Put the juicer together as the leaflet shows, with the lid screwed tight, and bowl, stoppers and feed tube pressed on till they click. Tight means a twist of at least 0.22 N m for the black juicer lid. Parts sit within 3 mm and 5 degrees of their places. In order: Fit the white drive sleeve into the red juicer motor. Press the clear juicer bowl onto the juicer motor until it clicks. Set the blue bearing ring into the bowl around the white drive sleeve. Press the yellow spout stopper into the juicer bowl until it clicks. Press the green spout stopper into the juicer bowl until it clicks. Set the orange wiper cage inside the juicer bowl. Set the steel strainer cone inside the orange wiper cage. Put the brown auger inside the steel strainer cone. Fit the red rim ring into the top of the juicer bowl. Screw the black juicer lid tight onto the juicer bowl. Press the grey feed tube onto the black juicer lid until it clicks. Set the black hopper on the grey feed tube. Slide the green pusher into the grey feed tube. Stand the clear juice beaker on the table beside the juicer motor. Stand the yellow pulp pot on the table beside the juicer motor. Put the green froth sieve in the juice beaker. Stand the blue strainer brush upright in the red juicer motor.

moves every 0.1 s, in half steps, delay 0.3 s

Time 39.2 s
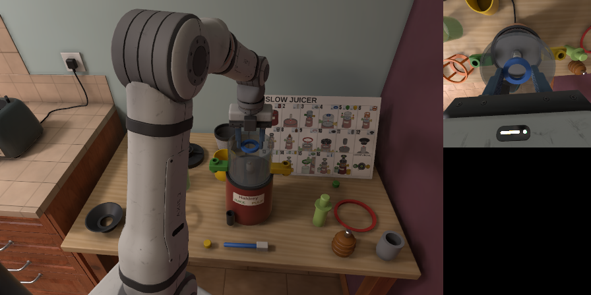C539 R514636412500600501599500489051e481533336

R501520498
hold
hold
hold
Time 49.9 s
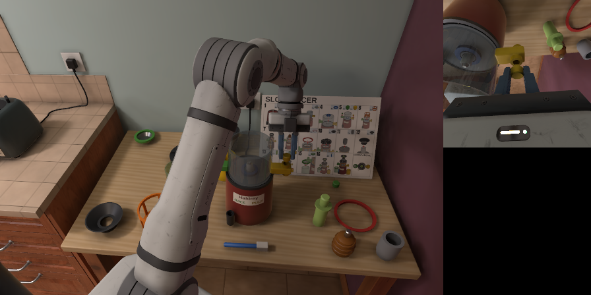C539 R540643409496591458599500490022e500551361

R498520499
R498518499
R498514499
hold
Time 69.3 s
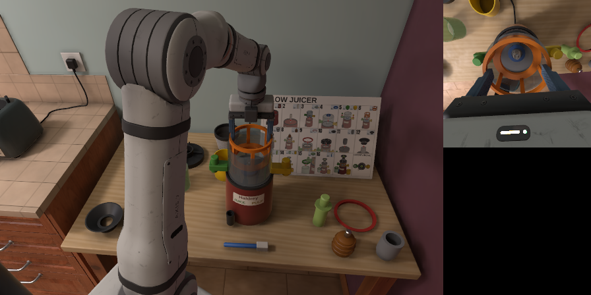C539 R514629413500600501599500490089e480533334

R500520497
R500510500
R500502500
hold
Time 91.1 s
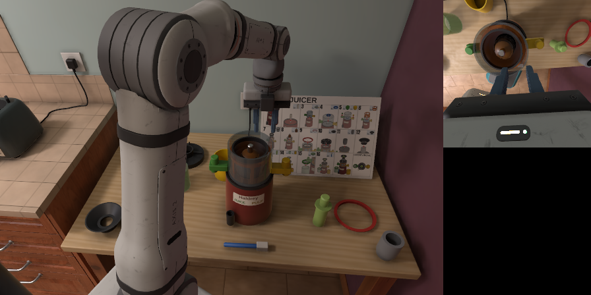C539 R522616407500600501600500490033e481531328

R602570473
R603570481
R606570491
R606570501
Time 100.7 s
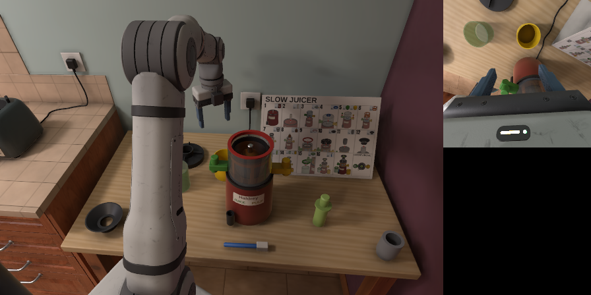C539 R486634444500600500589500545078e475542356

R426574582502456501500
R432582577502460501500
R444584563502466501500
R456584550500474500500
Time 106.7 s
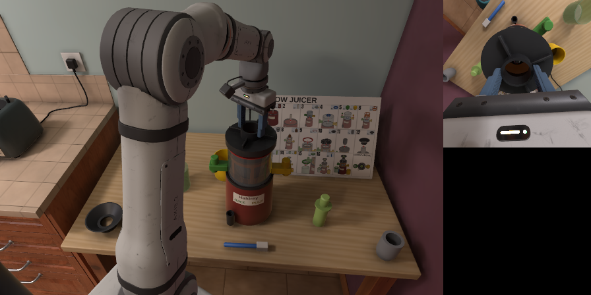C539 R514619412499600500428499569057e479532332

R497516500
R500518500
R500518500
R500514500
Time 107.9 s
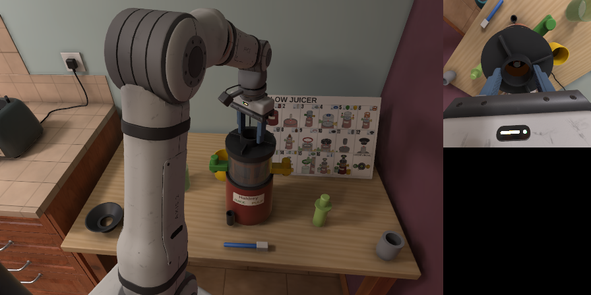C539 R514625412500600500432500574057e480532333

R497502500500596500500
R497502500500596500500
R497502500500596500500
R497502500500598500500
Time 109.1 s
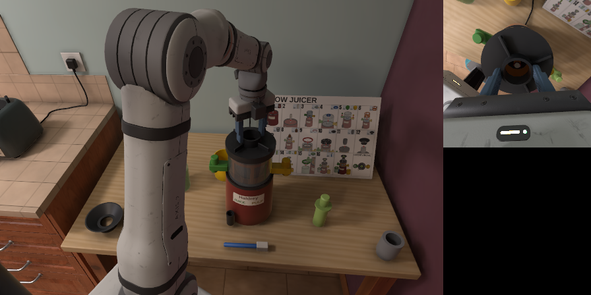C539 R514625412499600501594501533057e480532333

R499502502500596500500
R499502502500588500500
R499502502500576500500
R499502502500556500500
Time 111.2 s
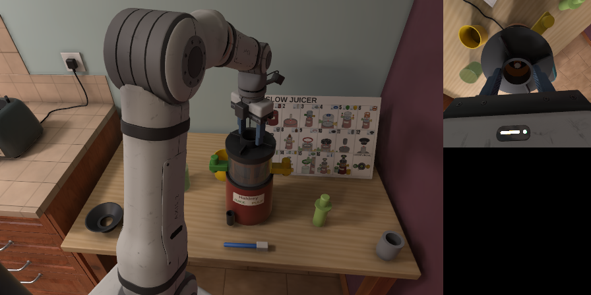C539 R514626412500600501564501423057e479532333

R500488500500504500500
R499472502
R507454498
R519442491500498500506
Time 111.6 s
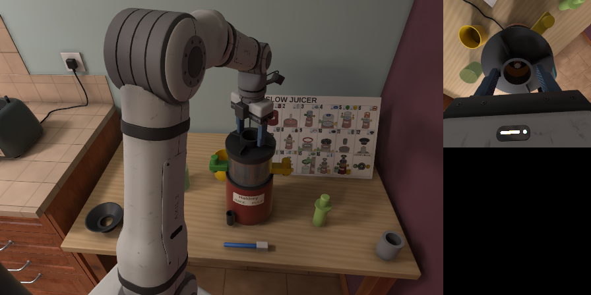C539 R514626412500600501564501423070e480532333

R548452478500494500500
R583478461500490500500
R607506452500488500500
R615526448500486500500
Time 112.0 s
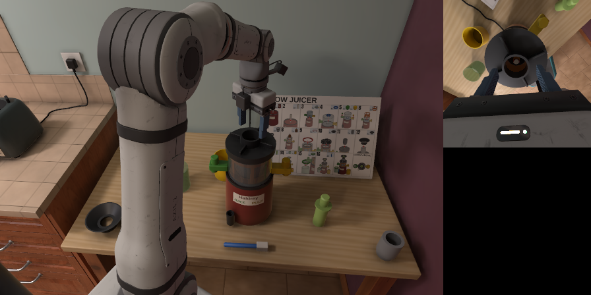C539 R516617412500600501563501422070e479532330

R616538446498484499500
R616546446498484499500
R615548448498484499500
R615550448500486500500
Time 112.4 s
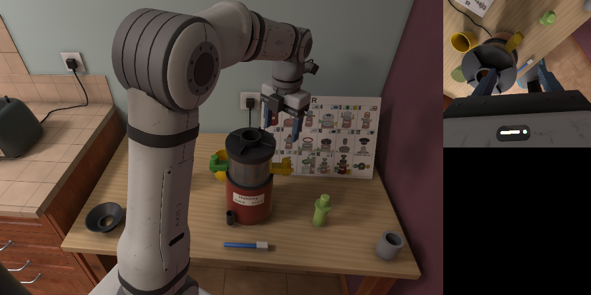C539 R536616402499600502569502428076e484532329

R615550448501486498500
R615550448500484497500
R612552448500484497500
R612554448498486499500
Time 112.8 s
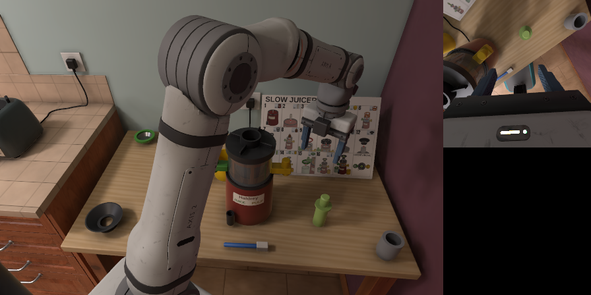C539 R560626391499600501577502436076e496536332

R611560450498486499500
R606570453500486497500
R591578460501488498500
R575580465500490500500
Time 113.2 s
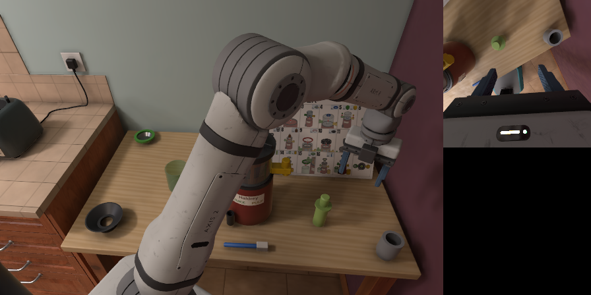C539 R584637380499600501584501445076e512543333

R559584474498492499500
R544586480500494497500
R531586485501496498500
R521586491
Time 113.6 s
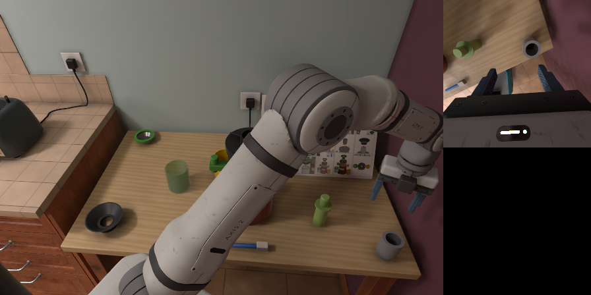C539 R603652371499600501588502453076e528554334

R512574497
R504552498
R500528497
hold
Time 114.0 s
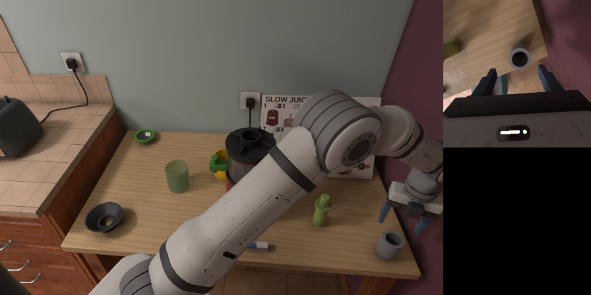C539 R610668367499600501590501456076e538564335

hold
hold
hold
R500502500500498500500
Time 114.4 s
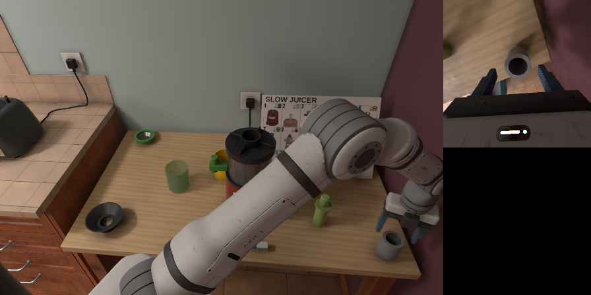C539 R612678367500600501590501456076e541568336

R501512498498498499500
R501526498498498499492
R501542498
R500548500
R500542500
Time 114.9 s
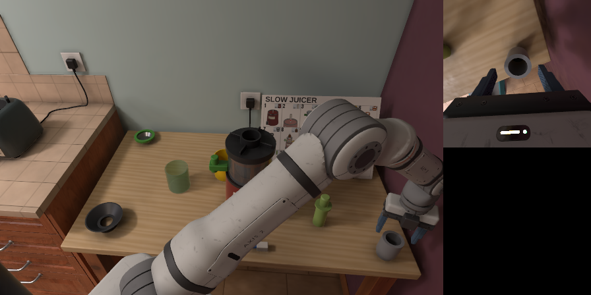C539 R612678367500600501590501456076e541568336

R500528500
R500514500
hold
hold
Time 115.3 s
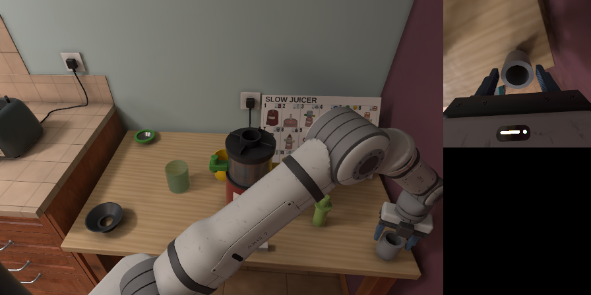C539 R612688367500600500590500457068e544573338

R500498500501500498480
hold
hold
hold
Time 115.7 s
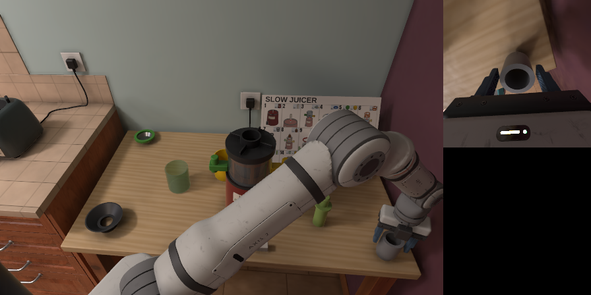C539 R612690367500600500590500457068e545574338

hold
hold
hold
R498500499499500502490
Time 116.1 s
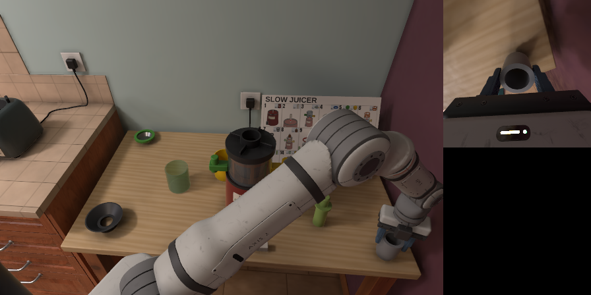C539 R612690367501600501590500457056e545573338

hold
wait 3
R500482500
R499460502
R488424506
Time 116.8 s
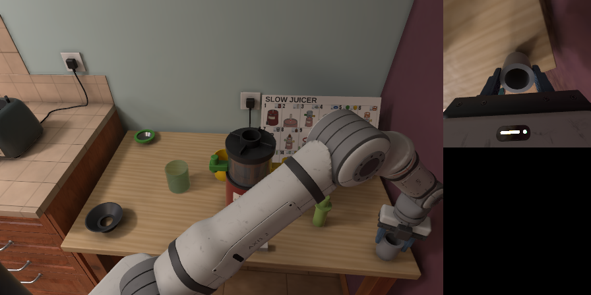C539 R612690367500600501590500457055e545574338

R472396512500498500500
R452384522500494500500
R436386530500492500500
R422396535500492500500
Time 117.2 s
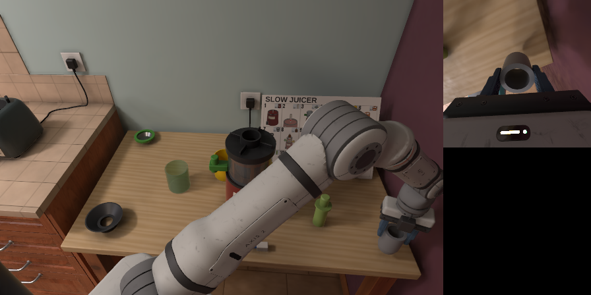C539 R610679368500600501590500457055e542569337

R415402539500492500500
R408410542499490502500
R405414542499490502500
R403418545499490502500
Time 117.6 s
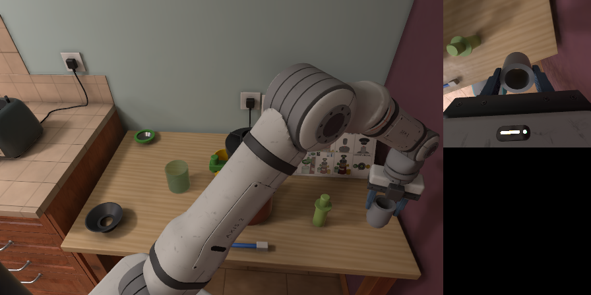C539 R596656374501600501593499462055e526553336

R403420545502490501500
R401420547502490501500
R400420546500490500500
R400420546499490502500
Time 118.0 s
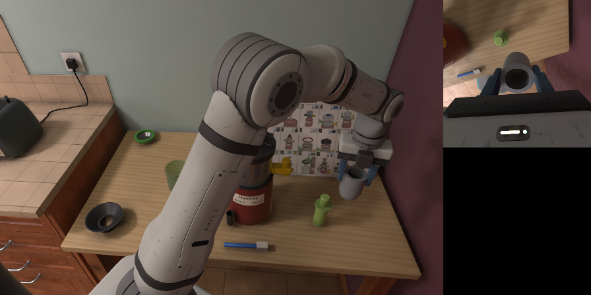C539 R576638384501600500595499469055e509542334

R400420546499488502500
R401418547500488503500
R401420547502490501500
R399424547500490500500
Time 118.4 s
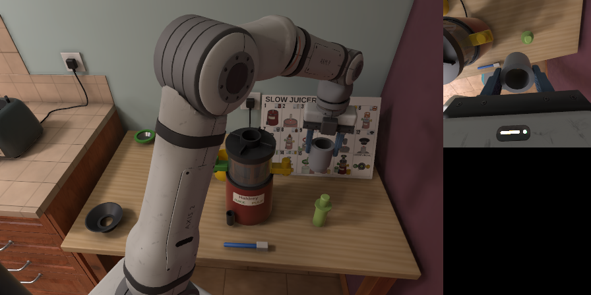C539 R555621393501600500597499476055e494535331

R397430549499490502500
R400446549500490503500
R405470545502490501500
R425510535500492500500
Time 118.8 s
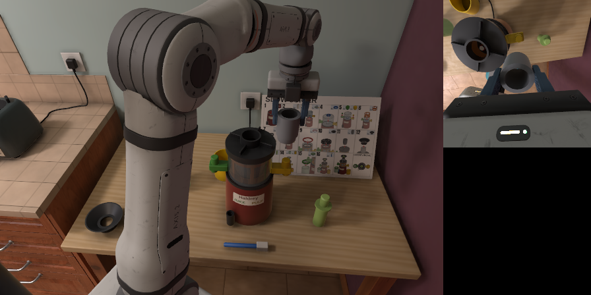C539 R533604403501600500599499484055e483531327

R450542525500494500500
R478550514
R494538505
R497520500
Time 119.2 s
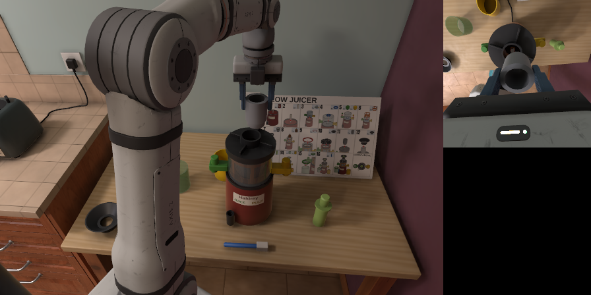C539 R516602411501600500600499490055e478531327

hold
R500500500
hold
hold
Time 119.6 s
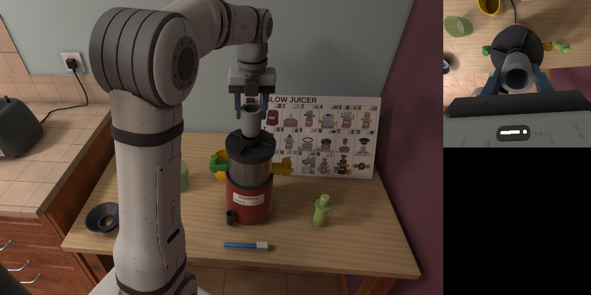C539 R514609412500600500600500491055e477531329

R501506498502500501500
R503512500
R503516500502500501500
R500518500
R500518500
R500518500
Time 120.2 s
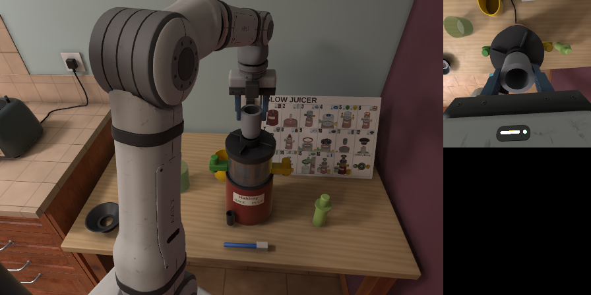C539 R514610412500600501600500491055e478531329

R500520500
R500520500
R500516500
R500522500
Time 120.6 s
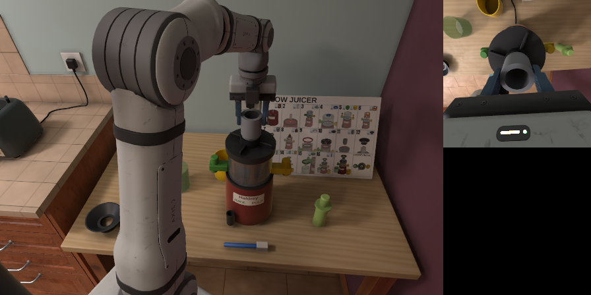C539 R514614412500600501600501491055e478531330

hold
hold
R500530500
R500536500
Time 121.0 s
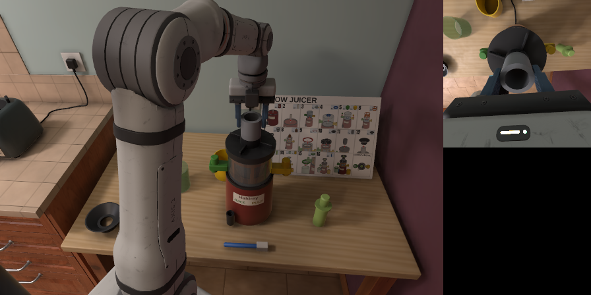C539 R514615412500600502600500491055e478531330

hold
hold
R501524498
R501514498
R501506498
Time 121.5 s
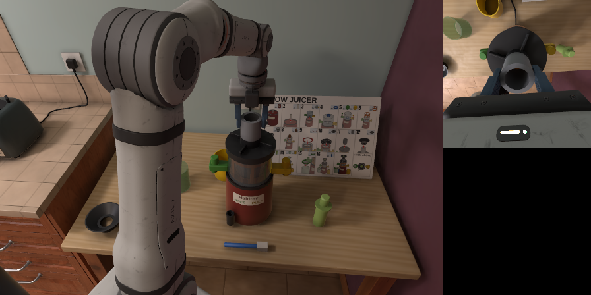C539 R514615412500600503600500491055e478531330

R501498498
R501496498
hold
hold
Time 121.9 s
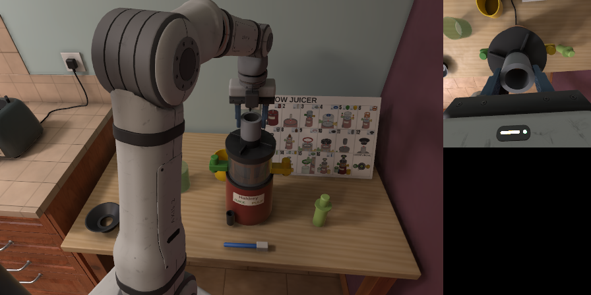C539 R514615412500600503600500491055e478531329

R500498500500500500500
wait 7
R500500500500500500513
hold
hold
hold
hold
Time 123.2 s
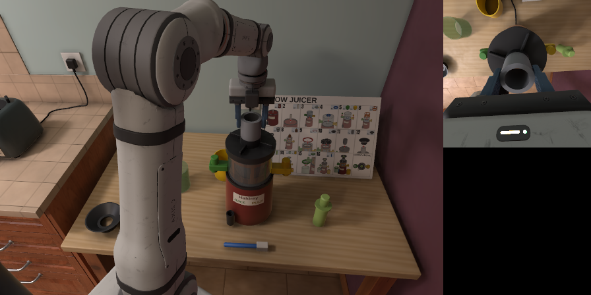C539 R514615412500600502600500491055e478531329

hold
R500496500
R501478498497500500500
R501456498
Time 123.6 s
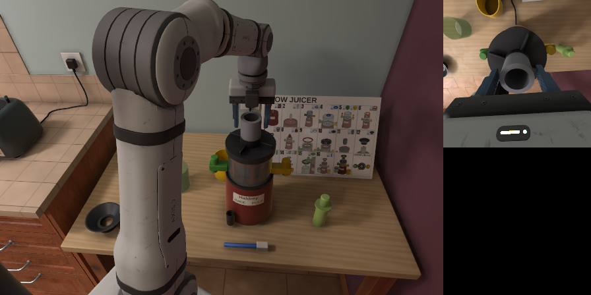C539 R514615412500600502600500491068e478531330

R498426499
R488410499
R466424495
R440456491500500500460
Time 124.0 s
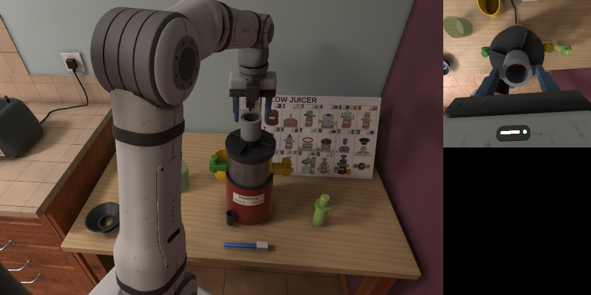C539 R514609412500600501600500491068e478531329

R412498488500500500460
R395534485500500500460
R390558484500500500460
R392570485499500502460
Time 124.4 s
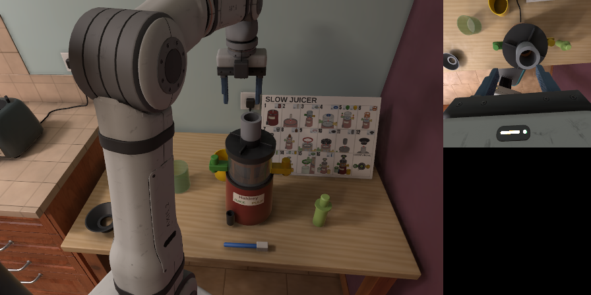C539 R505596411500600502600500491068e475530324

R393576487499500502461
R396578486
R396578486
R396578486500502503500
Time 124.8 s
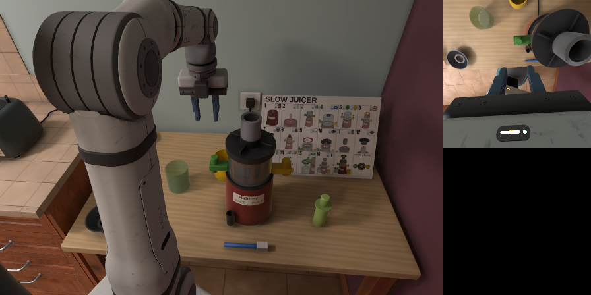C539 R482608408500600501600500491032e469529319

R396580486
R396580486
R396578486
R396578486
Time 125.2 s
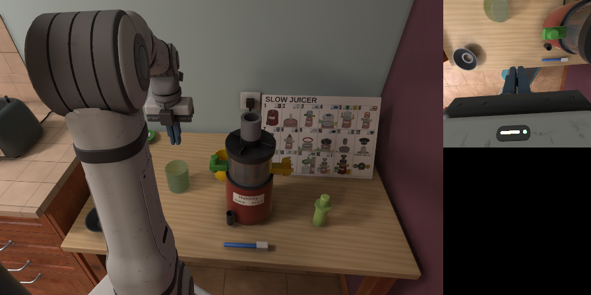C539 R460625405500600501600500490003e466529320

R396578486
R396578486
R395580488
R395582488
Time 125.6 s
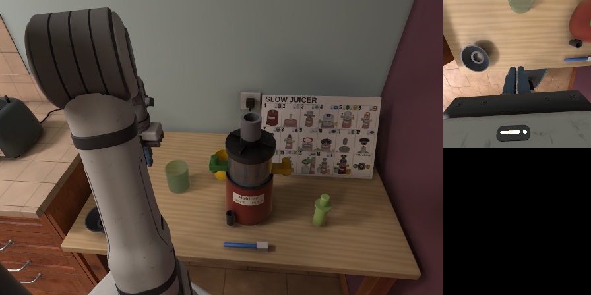C539 R438642402500600500600500490003e461530327

R399584489
R404584489
R415582490
R429580493
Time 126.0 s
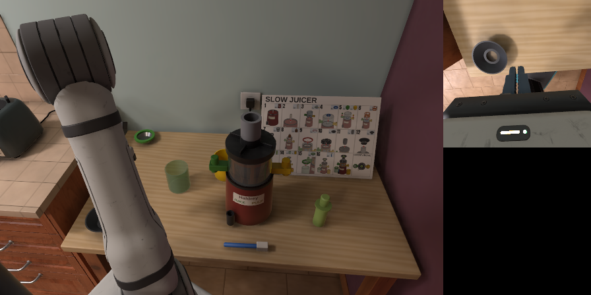C539 R416659399500600500600500490003e450535339

R445578494
R459574495
R475556497
R490536500
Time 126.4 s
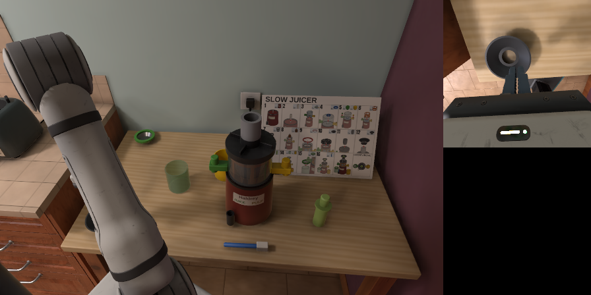C539 R400676397500600500599500490003e435544349

R497516500
hold
R500500500
hold
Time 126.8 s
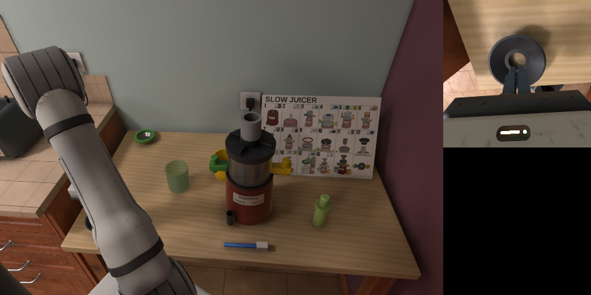C539 R395686397500600500599500490003e428551355

R500504500
R500514500500502500500
R502526501
R502542501
R500548500498500499500
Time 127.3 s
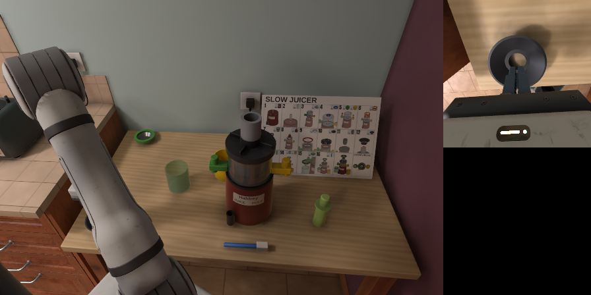C539 R395687397499600500599501490003e427551356

R501540498
R500526500
R500514500
R500506500500500500517
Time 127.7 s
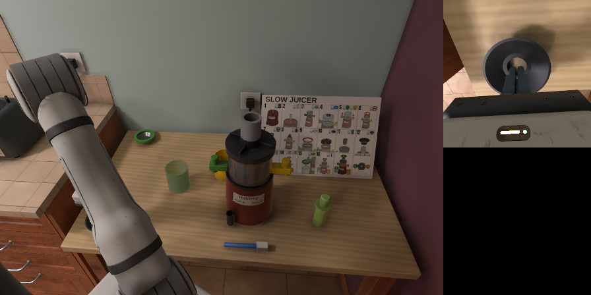C539 R395695397500600500599500489003e424556360

R500502500
R500502500
hold
hold
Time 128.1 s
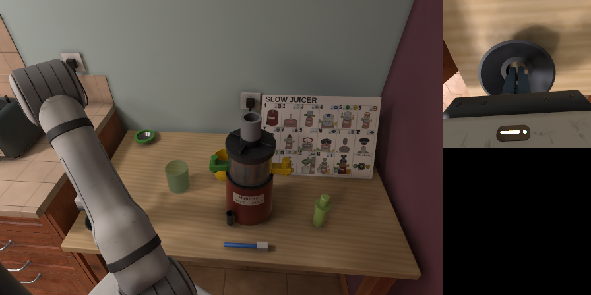C539 R395699397500600500599500489003e422559362

hold
hold
hold
R500482500
R504462501
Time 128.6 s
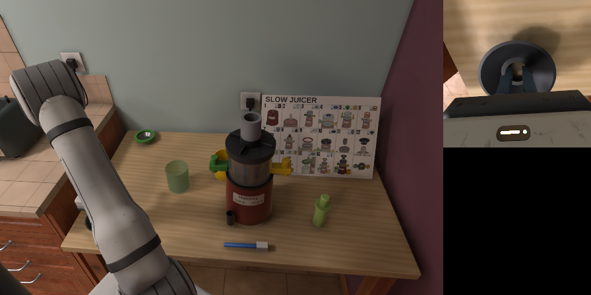C539 R395699397500600500599500489018e422559362

R519432501
R536410504
R559400508
R575402510
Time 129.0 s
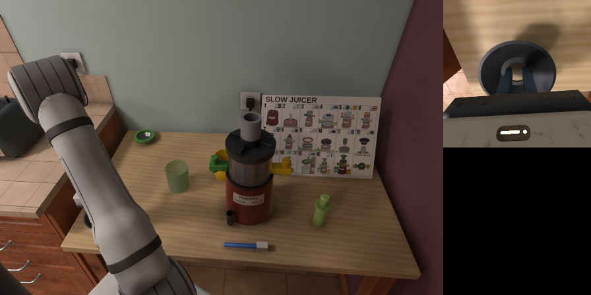C539 R396694397500600500599500489018e424556361

R585406512
R591410512
R593414511
R595416512
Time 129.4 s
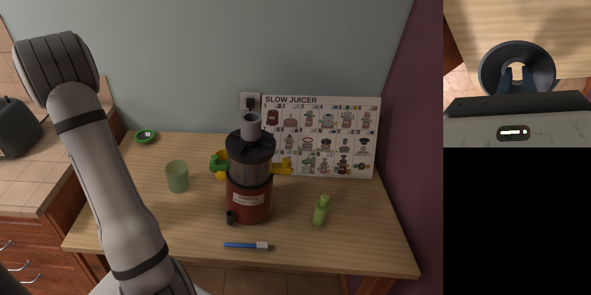C539 R409673399499600500599501489018e438544351

R597416513
R597418513
R598418515
R598418515
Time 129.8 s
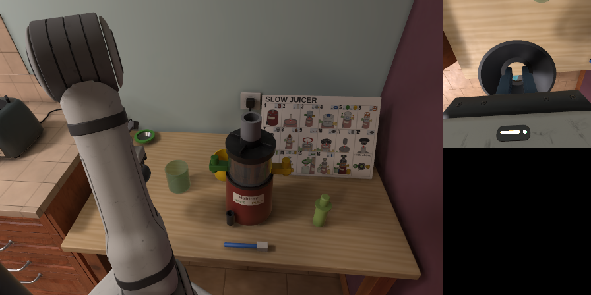C539 R428655401499600500599501489018e453535339

R598416515
R597416513
R597418513
R598418515
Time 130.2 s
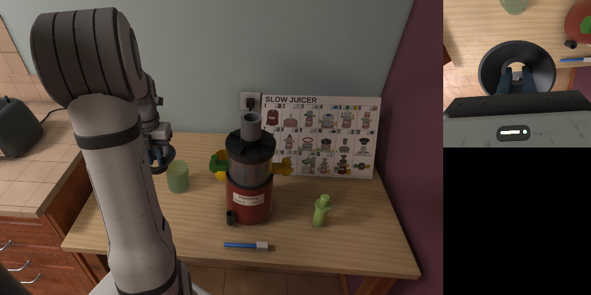C539 R449637404499600500599501489018e462530327

R598418515
R597418516
R597418516
R598418515
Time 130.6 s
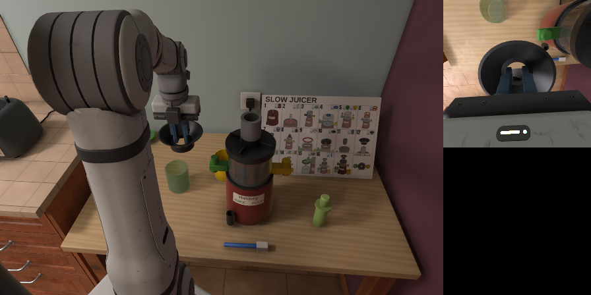C539 R467622406499600500599501489018e467529320

R601422514
R603430515
R600450516
R592476513
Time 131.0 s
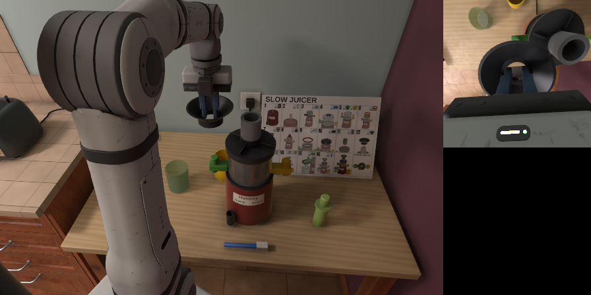C539 R490602409499600500599501490018e470529319

R570512509
R542542506
R519548504
R506536502
